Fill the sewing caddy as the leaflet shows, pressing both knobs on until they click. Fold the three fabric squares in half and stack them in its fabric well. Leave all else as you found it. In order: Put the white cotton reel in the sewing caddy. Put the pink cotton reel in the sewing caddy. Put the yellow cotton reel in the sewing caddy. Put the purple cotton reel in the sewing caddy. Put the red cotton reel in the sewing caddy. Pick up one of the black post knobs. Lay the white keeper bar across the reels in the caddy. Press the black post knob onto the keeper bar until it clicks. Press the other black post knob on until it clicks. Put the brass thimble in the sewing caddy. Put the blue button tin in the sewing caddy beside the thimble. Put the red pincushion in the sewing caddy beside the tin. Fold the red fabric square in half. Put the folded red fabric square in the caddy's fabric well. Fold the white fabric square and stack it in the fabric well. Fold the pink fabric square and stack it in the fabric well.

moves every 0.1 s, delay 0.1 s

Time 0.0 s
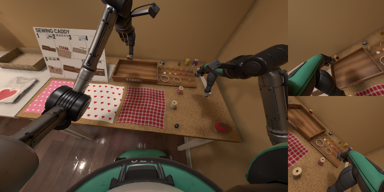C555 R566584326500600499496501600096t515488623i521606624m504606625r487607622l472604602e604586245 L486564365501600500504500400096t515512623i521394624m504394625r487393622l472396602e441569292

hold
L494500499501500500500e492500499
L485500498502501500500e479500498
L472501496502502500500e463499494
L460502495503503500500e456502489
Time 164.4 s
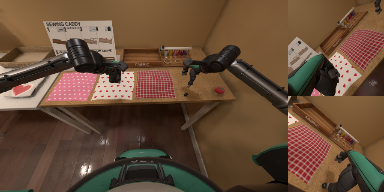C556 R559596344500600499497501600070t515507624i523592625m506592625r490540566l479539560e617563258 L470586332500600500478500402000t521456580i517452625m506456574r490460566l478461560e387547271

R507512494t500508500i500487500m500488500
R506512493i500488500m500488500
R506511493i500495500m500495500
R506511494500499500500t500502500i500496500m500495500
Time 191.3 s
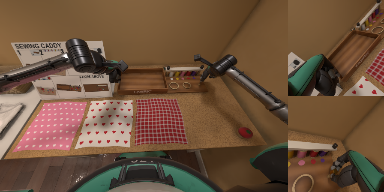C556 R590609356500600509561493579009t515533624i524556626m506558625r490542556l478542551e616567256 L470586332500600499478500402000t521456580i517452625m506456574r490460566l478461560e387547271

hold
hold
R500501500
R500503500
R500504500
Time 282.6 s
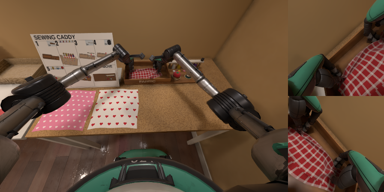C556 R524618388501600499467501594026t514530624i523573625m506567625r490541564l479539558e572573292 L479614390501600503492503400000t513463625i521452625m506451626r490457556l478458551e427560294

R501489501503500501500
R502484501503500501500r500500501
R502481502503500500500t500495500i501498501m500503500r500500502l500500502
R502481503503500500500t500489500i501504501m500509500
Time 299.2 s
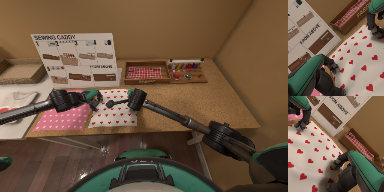C556 R485621322500600500477500597041t515507624i524560625m506564625r490541566l479539560e570593271 L436620322500600501490501400044t515496624i523439625m506437625r490460566l478461559e374545241

R500504503i500497500m500496500 L500504502i500504500m500505500
R500504503m500496500 L500504502i500504500m500505500
R500504503i500497501m500496501 L500504502i500504500m500505500
R500504503m500496501 L499504502i500504500m500505500
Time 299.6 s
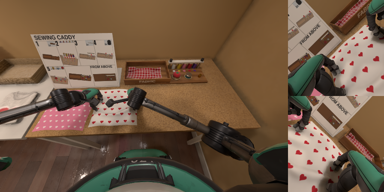C556 R485621323500600500477500597037t515506624i523556624m506560625r490541566l479539560e569593271 L436620324500600501490501400038t515497624i523444625m506442625r490460566l478461559e375546242

Ri500497501m501496500 Li500504500m500505500
R500505501i500497500m501496500 Li500504500m500505500
Ri501496500m500495500 Li500504500m500499500
Ri501496500m500496500 Li500504500m500499500
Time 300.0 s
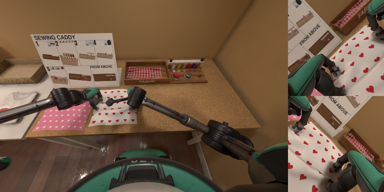C556 R485621324500600500477500597031t515507624i523551625m507555625r490541566l479539560e569593272 L436620324500600501490501400034t515496624i523449625m507446626r490460566l478461559e375546242

R501504499m500498500 Lt500496500i500502500m500501500
R501504498t501515499i499498499m500496498r500500499l500500499 L500504498t500487499i499503498m500505498r500500499
Rt501525498i497495498m499492497r500500497l500500497 Lt501477498i498508496m499510496r500500497l501500497
Rt502531495i497493497m499488495l501500497 Lt501472497i496512495m498514495
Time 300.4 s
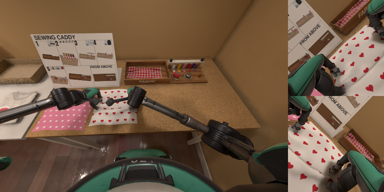C556 R485621323501600500477501597023t515511624i523544624m507552624r490541566l479539559e569593272 L436620324500600501490501400026t515490624i524450625m507448624r490460565l478461559e375546242

Rt502529495i498494497m499491496r500500497 Lt502476497i497511496m499511497r500500497
Rt502520495i499495498m499493498r500500497l501501497 Lt502479496m500508498r500500497l501500498
Rt500497501i503507502m500503504r500500503l500500503 Lt502485496l501499498
Rt500507500i501502501m500502502r500500503l500500503 Lt502483496r500500497l500500498
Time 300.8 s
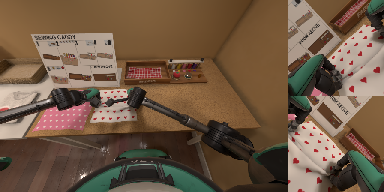C555 R485622323501600499477501597000t515527623i522541622m506543622r490541562l479540555e569593272 L436621324500600500490500400000t515475623i521460622m505461620r490460561l479461556e375546243

Rt501517497i499498499m500497499r499500500l500500501 Li499502499r500500497l500500498
Rt502524493i498494497m499492495l500500497 Lt502482496l500500498
Rt502523493m499492496r500500497 Lr500499497l500499498
Ri497494497r500500497l501500498
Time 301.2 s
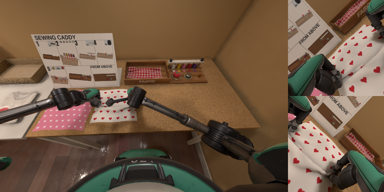C555 R485622323501600499477501597000t515529624i523543623m506544623r490540563l479539556e569593272 L436621324500600500490500400000t515474623i522460622m505461621r490460558l479460553e375546243

Ri497495497l501501498 Ll500499499
Rt502523493r500500497l501501498 Lr499499499l500499499
Ri497494497l500500498
Rr500501497l500500498 Lr500498499l500499499
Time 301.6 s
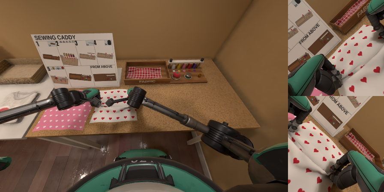C555 R485622323501600499477501597000t516530624i524544623m506544624r490540560l479540554e569593272 L436620324500600500490500400000t515474624i522460622m505461621r490459557l478459551e375546243

hold
Rr500501498l500501499
Rr500501498l500501499
Lr499500500
R500503503r499501499l500501499 L499502503
R500502503r499501499 L499501503
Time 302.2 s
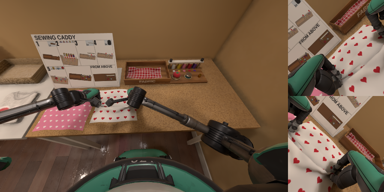C555 R485621323501600499477501597000t515530624i522544624m506544624r490542556l478541551e569593272 L436620324500600500490500400000t516474624i522459622m505461621r490457556l478458551e375546243

R501501503 L500500503t501483495
R501500502 L500499502
R500499501 L500498501
R500498501
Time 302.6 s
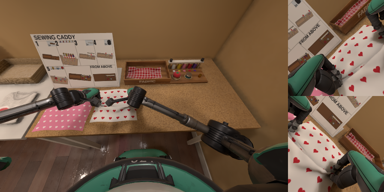C556 R485621323501600499477501597000t515531624i522545624m506544624r489543556l478542551e569593271 L436620324500600500490500400000t516473623i522459622m505461621r490457556l478458551e375546242

R500497500 L500497500
R500497500 L500497500
R500497500i498492496 L500497500
R500497500 L500496500
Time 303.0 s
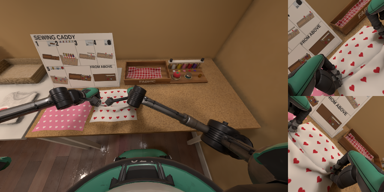C556 R485620323501600499477501597000t515531624i522545624m506544624r489543556l478542551e569593272 L436619324500600500490500400000t516473623i522459622m505461621r490457556l478458551e375545242

R500495500 L500495500
R500494499 L500494500
R500493499 L500493500
R500492500 L500492500
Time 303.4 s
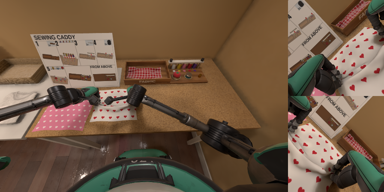C556 R485618323501600499477501597000t515531624i522545624m506544624r489543556l478542551e569592272 L436617324500600500490500400000t516473623i522459622m505461621r490457556l478458551e374544242

R500491500 L500492500
R500491500 L500492500
R500492500 L500492500
R500494500 L500494500
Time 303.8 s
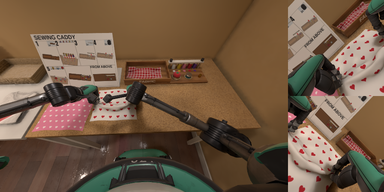C556 R485614323501600499477501597000t515531624i522545624m506544624r489543556l478542551e568592273 L436613324500600500490500400000t516473623i522459622m505460621r490457556l478458551e374543241

L500497500
hold
hold
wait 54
R501495500 L500495500
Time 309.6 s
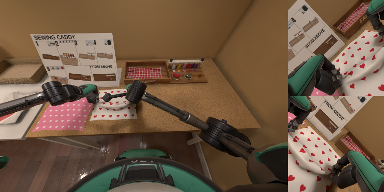C556 R485613323501600499477501597000t515531624i522545624m506544624r489543556l478542551e568592274 L436612324500600500490500400000t516473623i522459622m505460621r490457556l478458551e374543241

R501489501 L500489500
R500482501 L500482501
R500478502 L500478502
R502476503 L500476503
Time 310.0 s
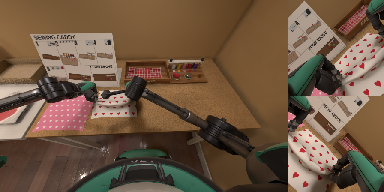C556 R485608323501600499477501597000t515531624i522545624m506544624r489543556l478542551e567591275 L436607324500600500490500400000t516473623i522459622m505460621r490457556l478458551e374541240

R503476504 L501477504
R505478506 L504477506
R506479508500499500500 L506478507
R508480509e503492510 L508479508
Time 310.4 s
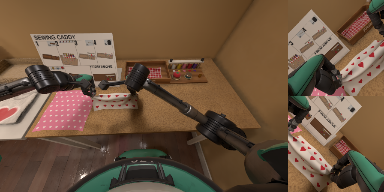C556 R487598326501600499477501597000t515531624i522545624m506544624r489543556l478542551e565589278 L437597326500600500490500400000t516473623i522459622m505460621r490457556l478458551e374540241

R510481509 L510481509
R513485510 L513485509500499500500
R516488510 L515488510
R519492509500499500500 L518492509
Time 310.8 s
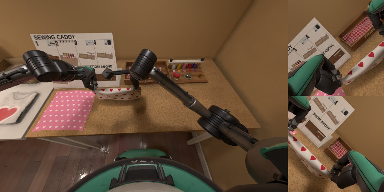C556 R491591330501600499476501597000t515531624i522545624m506544624r489543556l478542551e566585282 L441590330500600500491500400000t516473623i522459622m505460621r490457556l478458551e375542246

R520495509 L520495509
R522497509 L522496509
R523497509 L522497508
R523498509 L523498508e512507523
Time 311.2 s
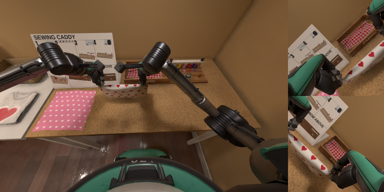C556 R500589334501600499475501597000t515531624i522545624m506544624r489543556l478542551e572584281 L450587334500600500491500400000t516473623i522459622m505460621r490457556l478458551e379547256

R522498508500499500500 L523498508
R522498509 L522497509
R522498509 L522498509500499500500
R522498510 L522498510
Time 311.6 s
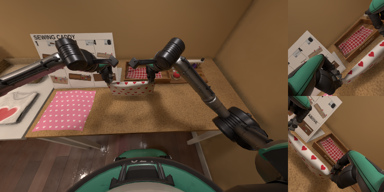C556 R510588338501600499474501597000t515531624i522545624m506544624r489543556l478542551e579583279 L460586337500600500491500400000t516473623i522459622m505460621r490457556l478458551e385550266

R521498511 L521498510
R520499513 L520499512
R519499515501499500500 L519499514
R517500516 L518499516
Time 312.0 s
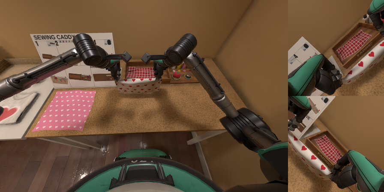C556 R519588343500600499474501597000t515531624i522545624m506544624r489543556l478542551e585582278 L469586342500600499492499400000t516473623i522459622m505460621r490457556l478458551e392553274

R517500517 L517500516
R517500517 L517501517
R516500517 L516500516
R513500514 L513500513
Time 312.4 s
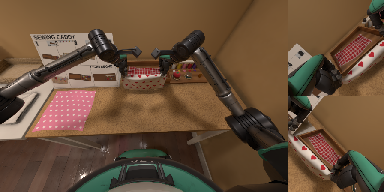C556 R526588350501600500474500596000t515531624i522545624m506544624r489543556l478542551e588580277 L476586350500600499492499400000t516473623i522459622m505460621r490457556l478458551e400555282

R509499510e506495502 L509500510
R505499504e504496501 L504500505
L501499501
hold
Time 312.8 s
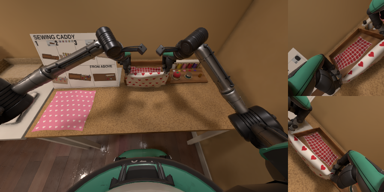C556 R529588354500600500474500596000t515531624i522545624m506544624r489543556l478542551e590579278 L479586353500600500492500400000t516473623i522459622m505460621r490457556l478458551e405555285

R499500500500499500500
L500500500
R500500500
hold
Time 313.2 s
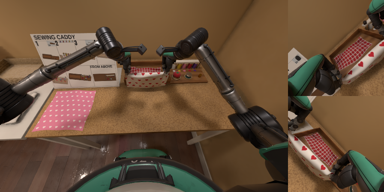C556 R529588354500600500473500596000t515531624i522545624m506544624r489543556l478542551e590579278 L479586353500600500492500400000t516473623i522459622m505460621r490457556l478458551e405555285

hold
hold
hold
hold
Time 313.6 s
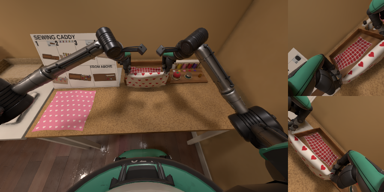C556 R529588354500600500473500596000t515531624i522545624m506544624r489543556l478542551e590579278 L479586353500600500492500400000t516473623i522459622m505460621r490457556l478458551e405555285

hold
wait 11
R500501504 L500501504
R500502508 L500502509501499500500
R499503514501500500500 L500503514
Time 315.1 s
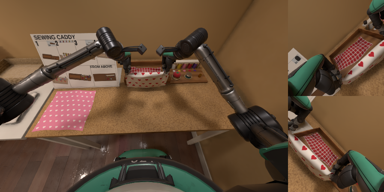C556 R529588355500600500473500596000t515531624i522545624m506544624r489543556l478542551e590579278 L479587354500600500492500400000t516473623i522459622m505460621r490457556l478458551e405556285

R499504518502501500500 L499504517502500499500
R499505519 L499505519e504498504
R499505519502500500500 L499505519502500500500
R500505519 L500505519502500500500
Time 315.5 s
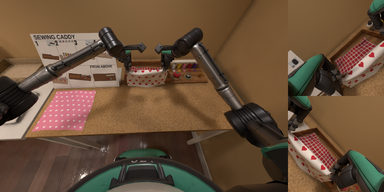C556 R529590363501600501473499596000t515531624i522545624m506544624r489543556l478542551e587578281 L479588362501600502492502400000t516473623i522459622m505460621r490457556l478458551e407555287

R500505518502500500500 L500505518502500500500
R499506518 L499506518502500500500
R499506519502500501500 L499506518503500500500
R500507518503500501500 L499507518
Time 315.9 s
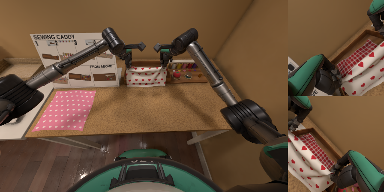C556 R529593371501600503473497596000t515531624i522545624m506544624r489543556l478542551e584577283 L479591370501600504492504400000t516473623i522459622m505460621r490457556l478458551e410556289

R500508517503500500500 L499508518503500500500
R500508517503500500500 L500508518
R499508518 L499509517503500500500
R499509518503501500500 L500509517503500500500
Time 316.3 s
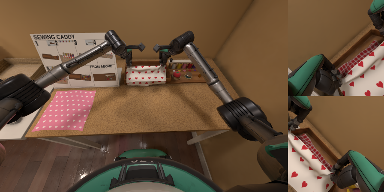C556 R528596379500600507473493596000t515531624i522545624m506544624r489543556l478542551e581576285 L478594378501600508492508401000t516473623i522459622m505460621r490457556l478458551e414557290

R499509517 L499509517503499500500
R499509517503500500500 L499508517
R500508518503500500500 L499508517503500500500
R500508518503500500500 L500508518
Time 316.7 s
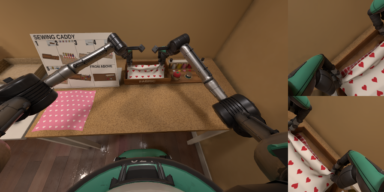C556 R528600387500599510474490596000t515531624i522545624m506544624r489543556l478542551e577575288 L478598386501599511493511401000t516472623i522458622m505460621r490457556l478458551e418558292

R499507517504500500500 L499508518504500500500
R500506517504500500500 L500506518504500500500e510498504
R500506518504500500500 L499506518504500500500e511497504
R499506518504500500500 L499505518505500500500
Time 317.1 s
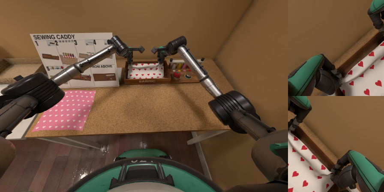C556 R528604395500599515474486595000t515531624i522545624m506544624r489543556l478542551e574574290 L478602394501599515493515401000t516472623i522458622m505460621r490457556l478458551e423558294

R499506517504500500500 L499506517505500500500
R499505514504500500500 L500505514504500500500
R500503511 L500502511
R500501505502500501500
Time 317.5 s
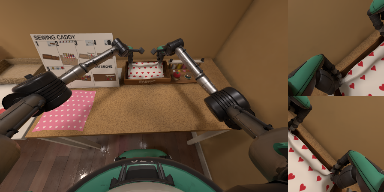C556 R528606402500598520473481595000t515531624i522545624m506544624r489543556l478542551e570572293 L478604401501598521493521403000t516472623i522458622m505460621r490457556l478458551e428558295

L500499501
L500499500501500500500
L500500500
hold
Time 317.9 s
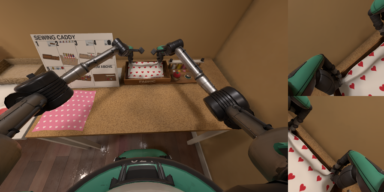C556 R528607403499598521474480594000t515531624i522545624m506544624r489543556l478542551e569572293 L477604402501598522493522403000t516472623i522458622m505460621r490457556l478458551e430558296

hold
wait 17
R500500499 L500500498
R500501497 L500501497
R500503495 L500503495500500501500
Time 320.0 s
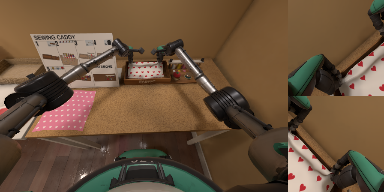C556 R528607403499598521474480594000t515531624i522545624m506544624r489543556l478542551e569572293 L477604402500598522493522403000t516472623i522458622m505460621r490457556l478458551e429558295

R499504494 L500504493
R499505493 L500505493
R500506494 L500506494
R500505495 L500506494
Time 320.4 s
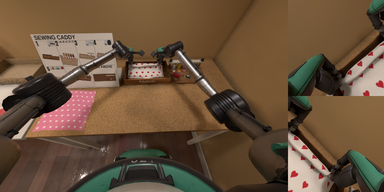C556 R527608400499598521474480594000t515531624i522545624m506544624r489543556l478542551e570574291 L477606400500598522492522403000t516472623i522458622m505460621r490457556l478458551e428559294

R500506495 L500506495
R500507495 L500507495
R500507496 L500507496
R500505497 L500505497
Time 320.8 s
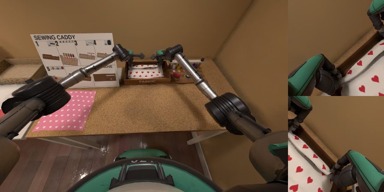C556 R527611398499598521474480594000t515531624i522545624m506544624r489543556l478542551e571576289 L477609397500598522492522403000t516472623i522458622m505460621r490457556l478458551e426561293

R500504498 L500504498
hold
hold
hold
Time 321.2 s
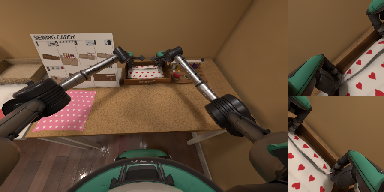C556 R527613397499598521474480594000t515531624i522545624m506544624r489543556l478542551e572577288 L477611396500598522492522403000t516472623i522458622m505460621r490457556l478458551e426562293

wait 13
R501496498499500499500 L500496499499500500500
R501492498498500499500 L500492498498500500500
R500487497497500500500 L500487497496500500500
R500484496496500500500 L500484496495500500500
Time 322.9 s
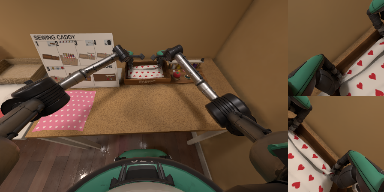C556 R528611397500598519473482595000t515531624i522545624m506544624r489543556l478542551e572576289 L477609396500598520492520402000t516472623i522458622m505460621r490457556l478458551e426561293

R501483495495500500500 L501483495495500500500
R500484494495500500500 L501484494495500500500
R500485492495500500500 L500484493495500500500e495490503
R500485491495500500500 L500485491495500500500
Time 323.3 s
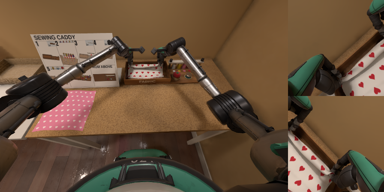C556 R528604394500599512473488596000t515531624i522545624m506544624r489543556l478542551e572574291 L478602393500599513492512401000t516472623i522458622m505460621r490457556l478458551e425558294

R501486491495500500500 L501486490495500499500
R501485490495500499500 L500486490495500499500
R501487489495500499500 L500487489495500500500
R500488489495500500500e505493502 L501488488495500500500
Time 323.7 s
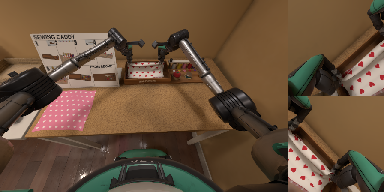C556 R528598389501600505473495596000t515531624i522545624m506544624r489543556l478542551e573572292 L478596389501600506492506400000t516472623i522458622m505460621r490457556l478458551e423555295

R500489488494500500500 L501489488495500500500
R500489487494500500500 L501489487494500500500
R500491486494500500500 L500491486494500500500
R501491486495500500500 L500491487495500500500
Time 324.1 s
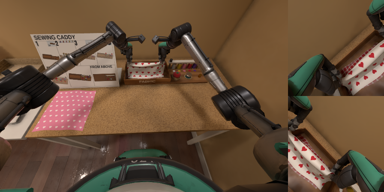C556 R528594384501600497474503596000t515531624i522545624m506544624r489543556l478542551e575570292 L478592383501600498492498400000t516472623i522458623m505460621r490457556l478458551e421553295

R501493488496500500500 L500493489496500500500
R500495492496500500500 L501495492497500500500
R500498496 L501497495498500500500
R500499499
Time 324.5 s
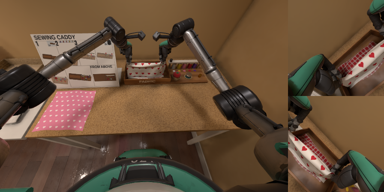C556 R528591380501600492474508596000t515531624i522545624m506544624r489543556l478542551e576570292 L479589379501600493492493401000t516472623i522458623m505460621r490457556l478458551e420552295

hold
hold
hold
hold
